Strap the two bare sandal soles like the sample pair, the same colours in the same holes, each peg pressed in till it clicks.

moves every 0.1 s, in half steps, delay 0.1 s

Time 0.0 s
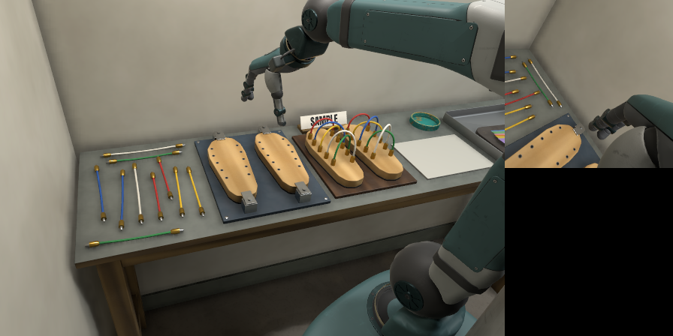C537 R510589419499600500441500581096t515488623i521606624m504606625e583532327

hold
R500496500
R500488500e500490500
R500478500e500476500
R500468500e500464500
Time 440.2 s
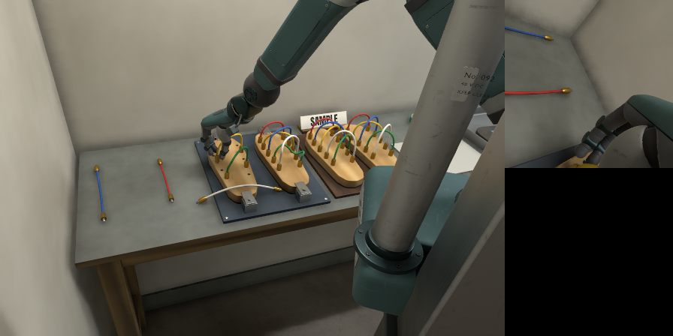C537 R485633439502600502421500561014t515533625i522562626m504561625e550509390

Rt501506499i500496499m500496499
Rt501505499i500495499m500496499
Ri500495499m500496499
Ri500496499m500496499
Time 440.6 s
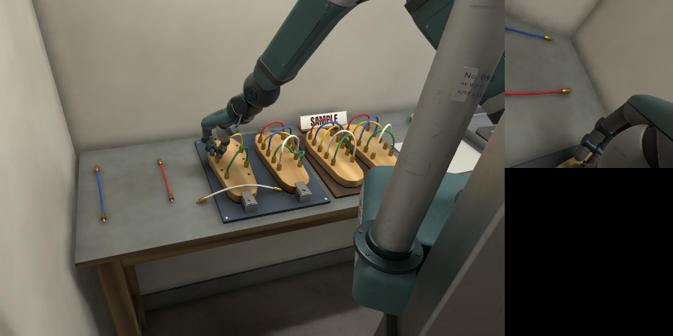C537 R485633439502600502421500561003t516539624i522557625m504557624e550509390

Ri499495499m500496499
Ri499495498m500496499
hold
hold
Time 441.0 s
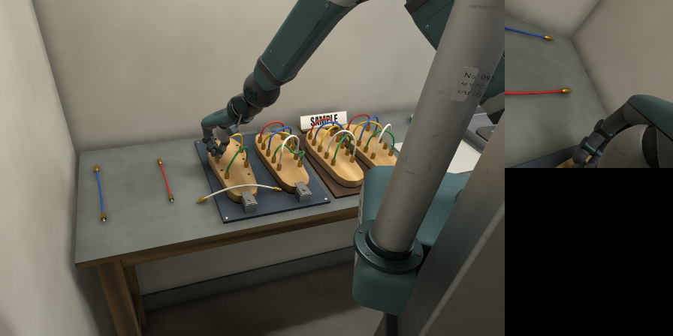C537 R485633439502600502421500561000t516539624i521553624m504552623e550509390

hold
hold
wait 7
R502506501
R502510501
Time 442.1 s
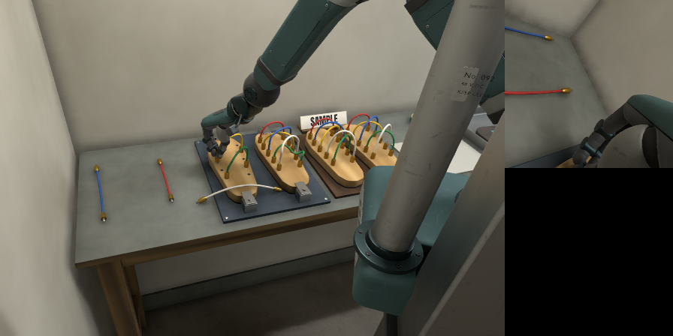C537 R485633439502600502421500561000t516539624i521552624m504551623e550509390

R502512501
R503514499t500504499i500496499
Rt500505499
Rm501499499
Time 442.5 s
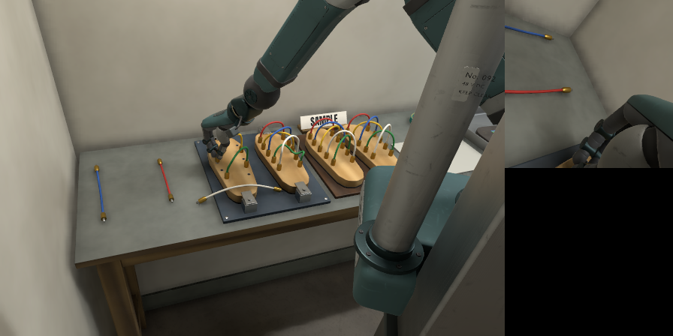C537 R485634439502600503421500561000t516539624i521552624m504550622e549510390

hold
Rt499505499
Rt499506499i500497499
R501508498
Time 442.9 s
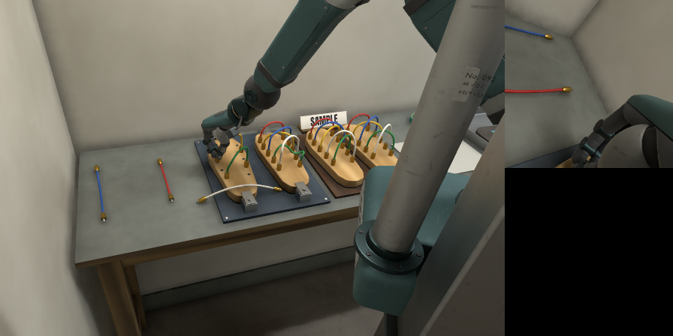C537 R486634439502600503421500561000t516540624i522552624m505550622e549510390

hold
R501514496t498501499
R501520496t497499499
R503524497
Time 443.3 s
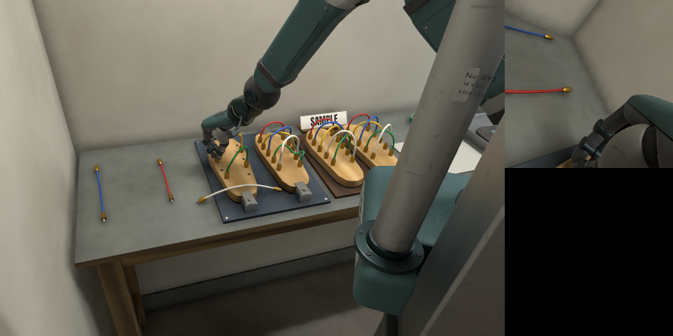C537 R485634439501600503421499561000t516541624i522552624m505550621e549510390

R503526499t497500498m500501501
Rt498504498i500499500m500504503
Rt499508498m500502502
R503514497
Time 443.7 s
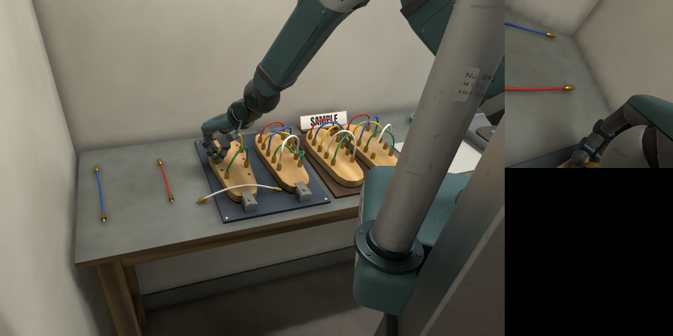C537 R485636439501600503421499561000t515538624i522551624m505547619e549511391

hold
R501514498t500499500i499499501m499505506
R500508500
R499502502i499497501m499504505
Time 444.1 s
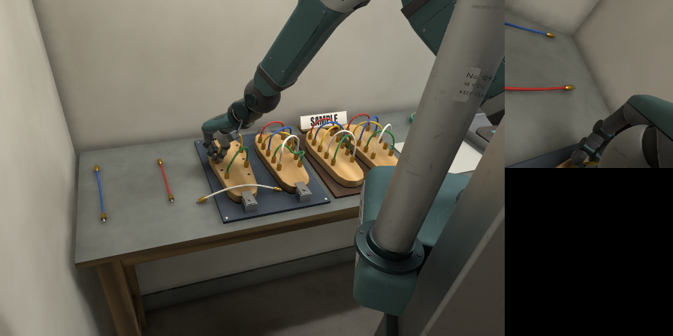C537 R486636439501600503421499561000t515538624i522552625m505547621e549511391

R499498502i499496500m500502504
R500496500i499495499m500501503
R500494500m500499502
R500492500t501504499m500502501
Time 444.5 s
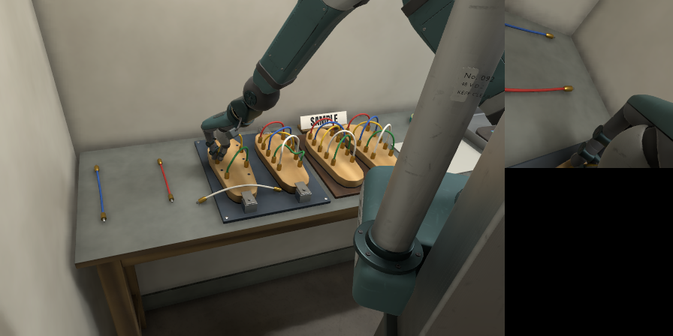C537 R485635439502600502421500561000t515537624i521550626m504547624e549511391

Rt501505499i499496498
hold
hold
Ri500496499
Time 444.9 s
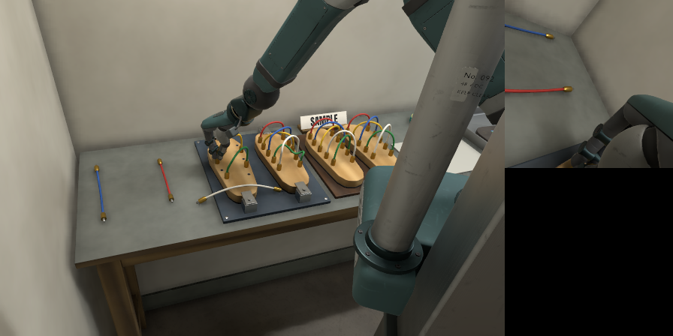C537 R485634439502600502421500561000t515539624i521550625m504549625e549510390

hold
hold
R500496500
R500494500
hold
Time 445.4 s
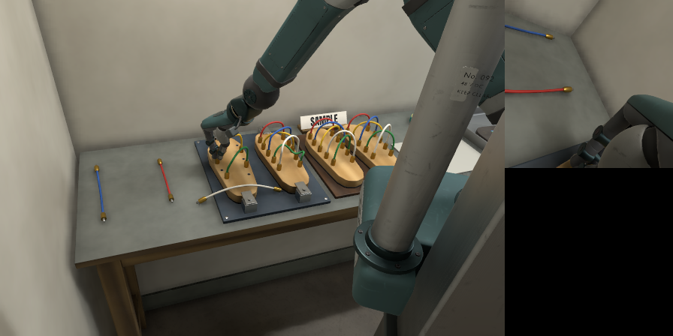C537 R485634439502600502421500561000t515538624i521549625m504549625e549510390

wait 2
R499496502t500503499i500498499m500501500
R495494502t500498500i500505501m500507501
R490484492500498500500t500492500i500516502m500514501
R486470482500496500500t500491500i500519502m500515500
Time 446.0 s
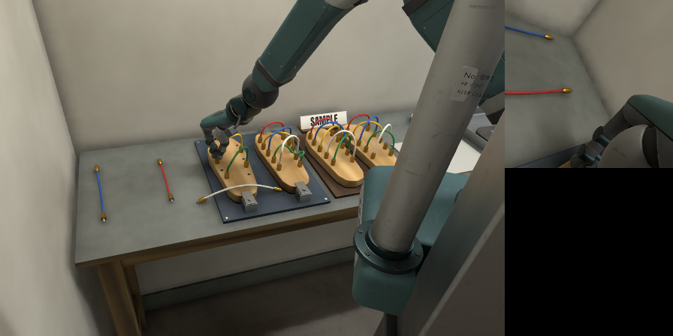C537 R485634439502600502420500561000t515536625i521548625m504553625e549510390

R483452476500494500500i500515500
R483438476499496502500i500506499
R494446470498504510500
R507466460495514519500i500500499
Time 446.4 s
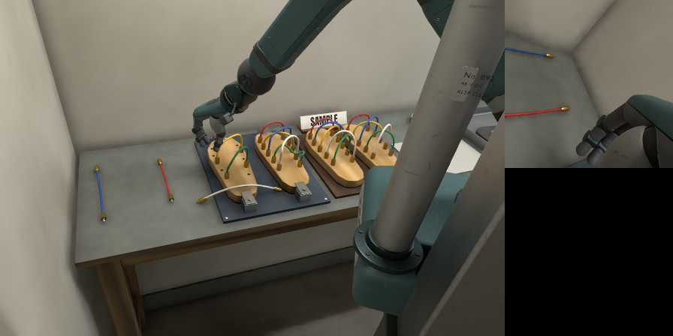C537 R481623435501600502419499558022t515528624i521565626m504565625e552505386

R516496457493520525500
R521520457491522529500
R523532457491522529500
R521532457490522531500
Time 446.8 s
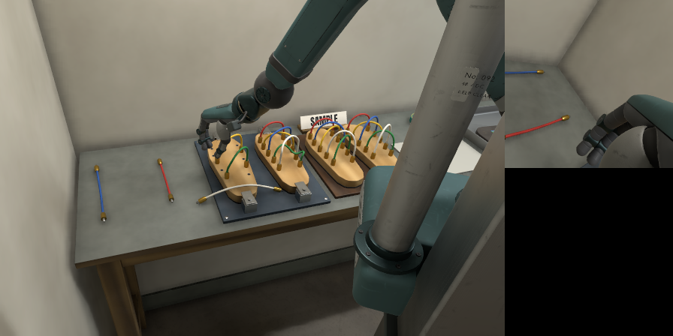C537 R484623426482598499429488570023t515528624i521565625m504566625e554501382

R521532457489520530500
R521532457489518530500
R522532459489518530500
R521530463489516530500
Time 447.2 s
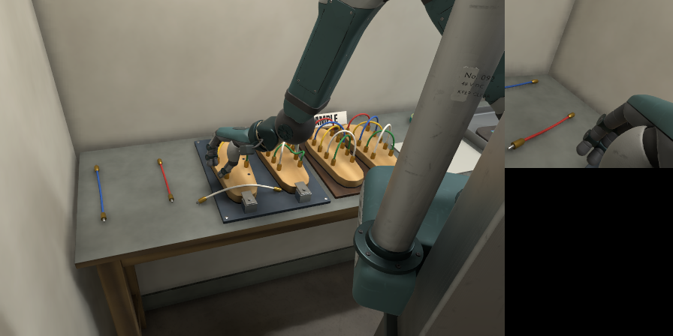C537 R487629417461592496443480580023t515528625i521565625m504566625e551504382

R512520475493510519500
hold
R501500498
R500498500500500500500
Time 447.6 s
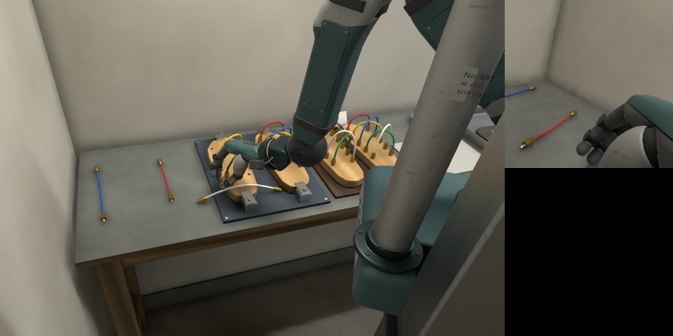C537 R489632413451587494451477584023t515528625i521565625m504566625e547508384

R498502499502498501500
R484520492511490500500
R471538487518484498500
R470546489520484499500
R478544496515488499500
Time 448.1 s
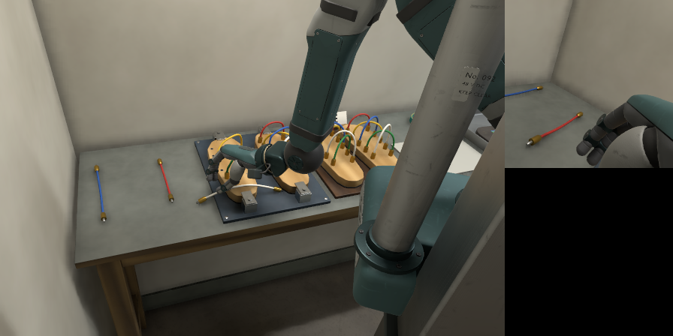C537 R486636412451587497445472579023t515528625i521565625m504566625e543513385

R489538502
R496528505
R500516504
R501506503
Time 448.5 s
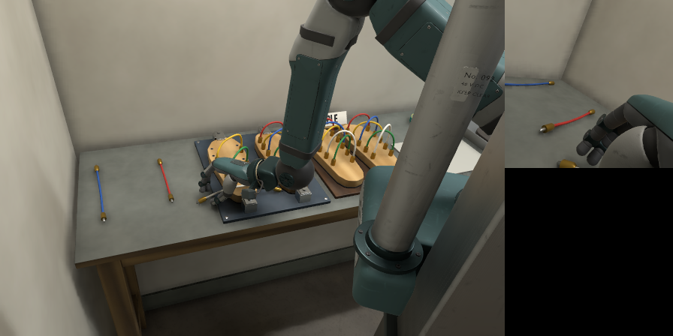C537 R483644412452588501441467574023t515528625i521565625m504566625e537521387

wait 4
R500500500
hold
hold
Rt500504500i501497500m499497500
hold
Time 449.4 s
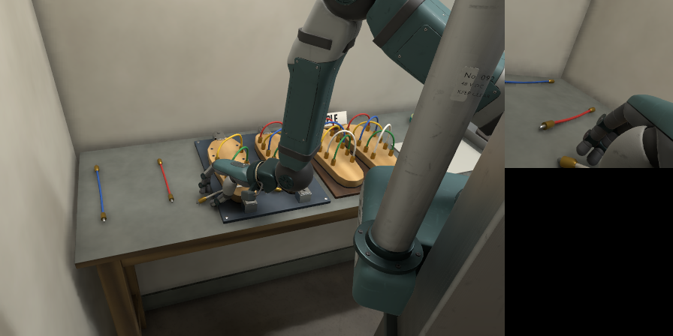C537 R483645412452588501442467574023t515528625i521565625m504566625e537522387

Rm500497500
Rt500504500i500497500m500496500
Rt501505500m500496499
Rt501505500i499497500m500496499
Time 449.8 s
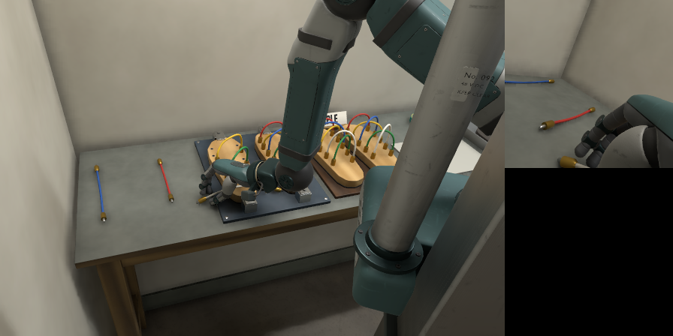C537 R483645412452588501442467574014t515533625i522562625m504561625e537522387

Rt501505500i499497500m500496499
Rt501506499i500497500m501496499
Ri500496499m501496499
Ri500495499m500496499
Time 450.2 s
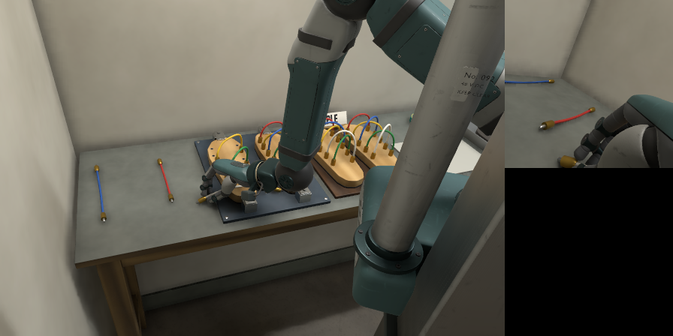C537 R483645412452588501442467574004t516539624i522559625m504556624e537522387

Rm500496499
Ri499495499m500496499
Ri499496499m500497499
Ri499494498
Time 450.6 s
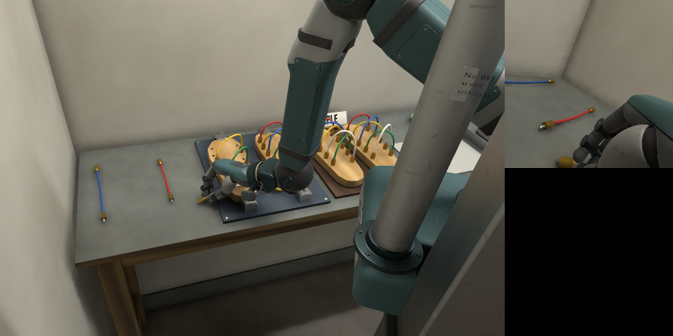C537 R483645412452588501442467574000t516539624i521556625m504552623e537522387

hold
hold
Ri500494497
hold
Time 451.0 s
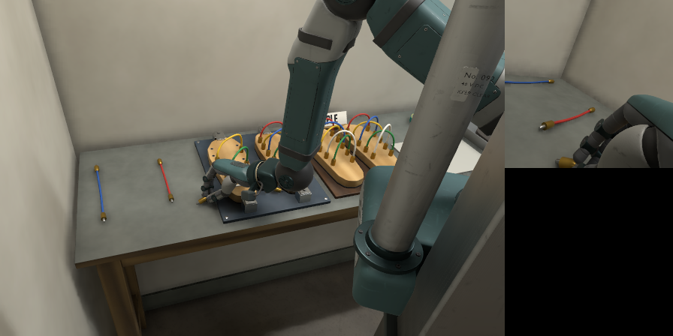C537 R483645412452588501442467574000t516538624i521555625m504551623e537522387

hold
hold
Ri499496499
Ri499497499
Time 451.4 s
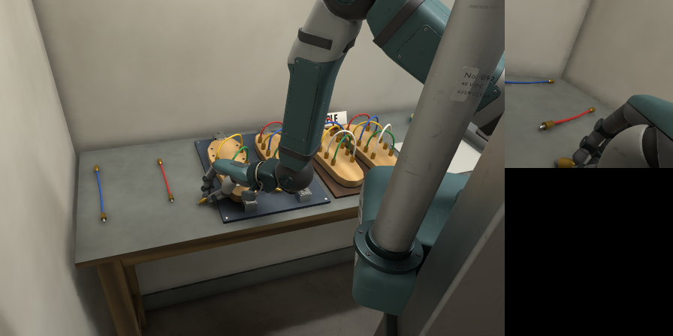C537 R483645412452588501442467574000t516538624i521553624m504551623e537522387

hold
Ri499497499
hold
hold
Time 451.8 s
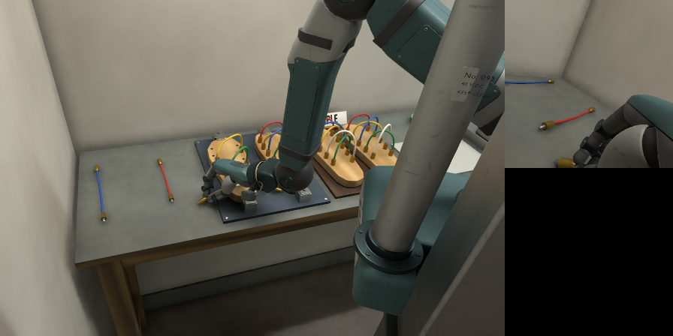C537 R483645412452588501442467574000t515538624i521553624m504551623e537522387

R502484501499500497500i501497499
R504464501498500495500i501496499
R507440503495500492500
R511422504494500487500i500496498
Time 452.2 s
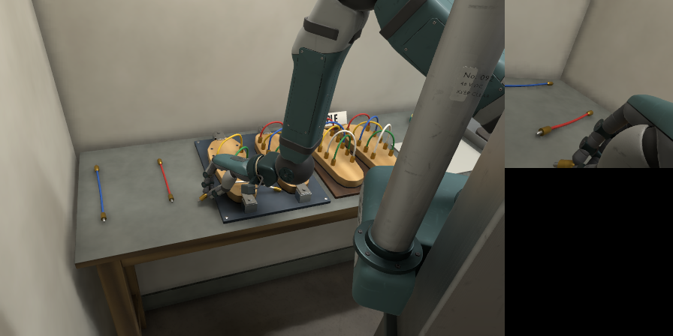C537 R484640412454589500441470575000t516538625i521552624m504551623e539518386

R516406508495500485500i499495498
R522396510496500483500i499494497
R525392512495500481500
R527394513495500481500
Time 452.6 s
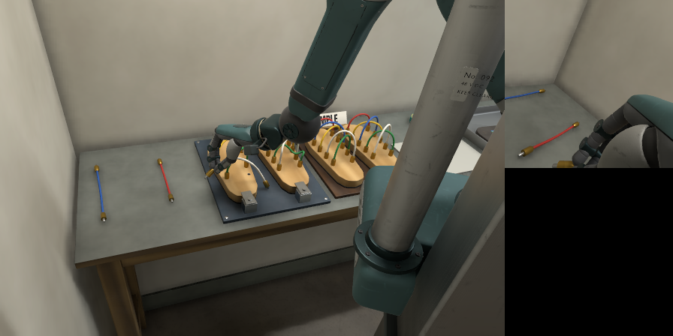C537 R488621414464593497439479576000t516538625i521551623m504551623e553500379

R525400514500496478500i499495498
R517412517503490475500
R507438522508482473500
R497466525510478474500
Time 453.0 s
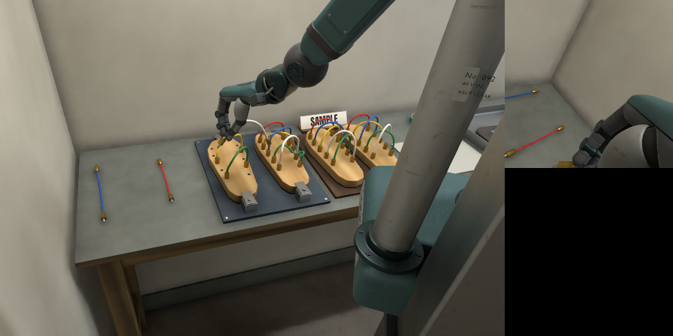C537 R492602417479598496433489573000t515537625i521551623m504551622e571487369

R491486524514474475500
R490496522515472478500i499494497
R492502521518470481500
R492508521520470482500
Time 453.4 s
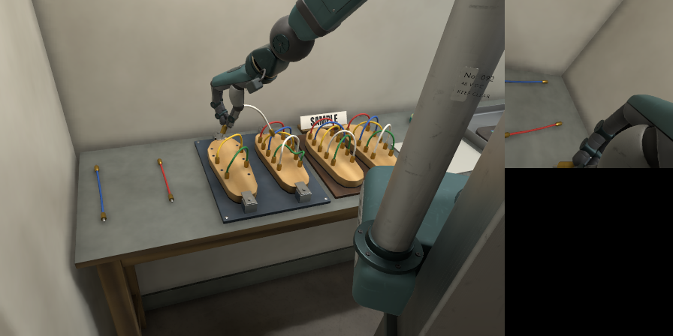C537 R491599422496600503419495558000t515537625i520551623m504551622e571487369

R492512521521470484500
R492516521520470486500
R494518521522470487500
R494520521522470487500
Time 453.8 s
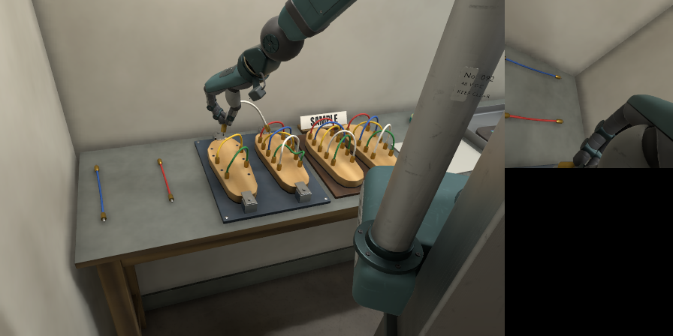C537 R490602427505598518408498538000t515537625i520551623m504551622e568489371

R493534519522472487500
R494552517520474488500
R493572512514482492500i500495498
R493584506507490498500
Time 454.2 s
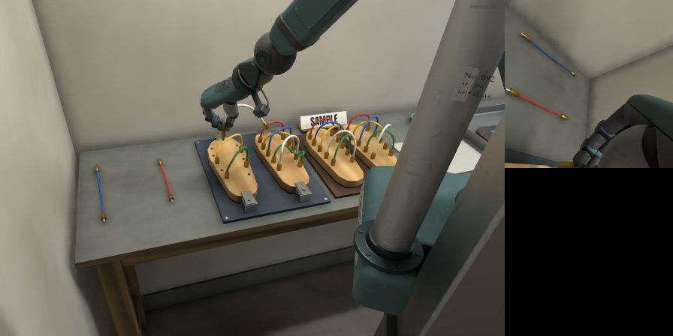C537 R489610431509594533402502519000t515537625i520551623m504551622e563493376

R497582501504496501500
R498570499
R501554498
R501540498
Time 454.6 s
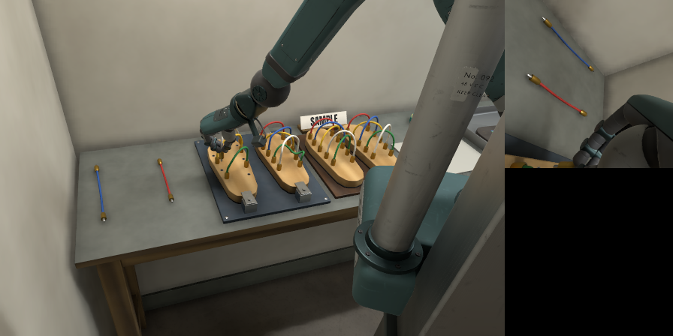C537 R488626432508593536401502517000t515537625i520551623m504551622e554501382

R500522500i500494497
R500508500
hold
Ri500495498
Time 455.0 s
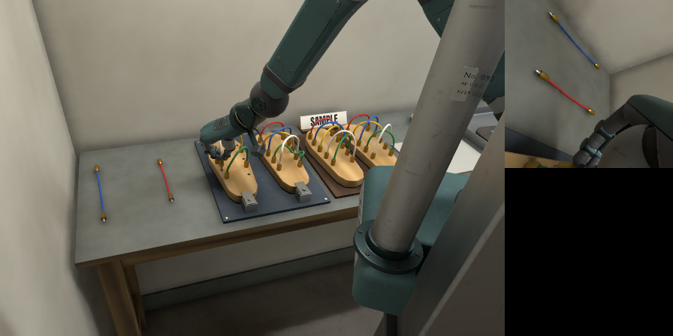C537 R488630432508593536401502517000t515537625i521551623m504551623e551505384

Ri500497499
Ri500498499
R500502506
R499506513500502500500i500497499
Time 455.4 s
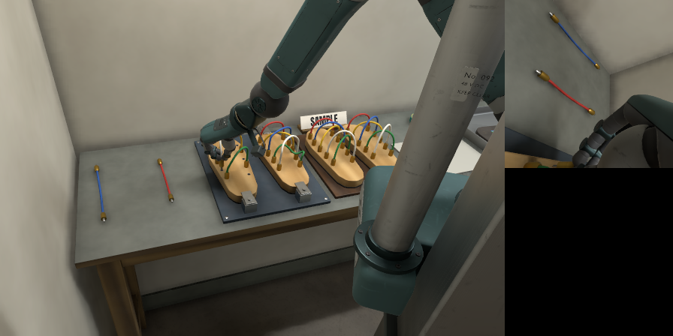C537 R488630432508593536401502517000t515537625i521551623m504551623e551505384

R499510513
R500510506
R500510500i499497499
R501510498
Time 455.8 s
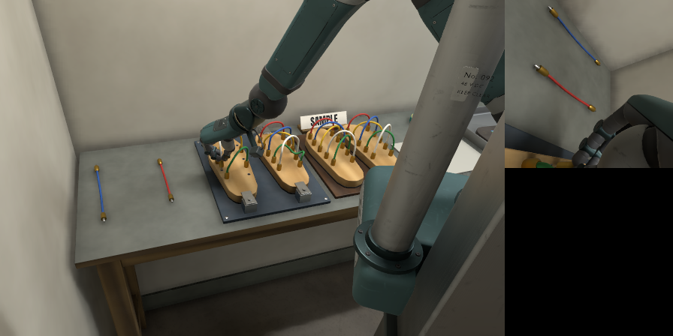C537 R488632434508593536402502518000t516537625i521550623m504552623e550506385

R503508497496504500500i499496499
R504506495490510503500t501507498
R504506495485518505500i500495498
R507506494481524505500t502508498i500497498
